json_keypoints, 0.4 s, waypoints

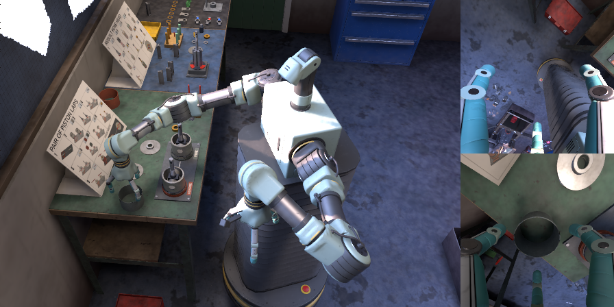R 637 -119 92, 0 0 -100, -100 9 0, 114, tips 0 -65 147, 56 33 147, -57 33 146. L 305 368 385, 0 0 -100, 72 -70 0, 142, tips 0 82 147, 71 -41 147, -71 -41 147. Base. Camera 551 954 1390, -20 -65 -73, -96 27 2
{"right": {"points": [637.7, -119.4, 212.1, 704.2, -125.1, 91.9, 570.8, -113.0, 92.2], "thumb": [0.0, -64.5, 147.0], "index": [56.3, 32.7, 146.8], "middle": [-56.5, 32.6, 146.3]}, "left": {"points": [304.6, 368.5, 504.8, 362.6, 311.9, 384.8, 246.5, 425.0, 384.8], "thumb": [0.0, 82.0, 146.6], "index": [71.1, -41.0, 146.5], "middle": [-71.1, -41.0, 146.5]}, "base": [0.0, 0.0, 0.000]}

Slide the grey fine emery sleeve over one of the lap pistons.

{"right": {"points": [637.0, -118.1, 178.4, 703.1, -123.8, 58.3, 570.3, -111.8, 58.6], "thumb": [0.0, -64.7, 147.0], "index": [56.0, 32.6, 146.9], "middle": [-55.8, 32.2, 146.3]}, "left": {"points": [304.7, 368.3, 504.8, 362.6, 311.8, 384.8, 246.5, 424.9, 384.9]}, "base": [0.1, 0.0, 0.000]}
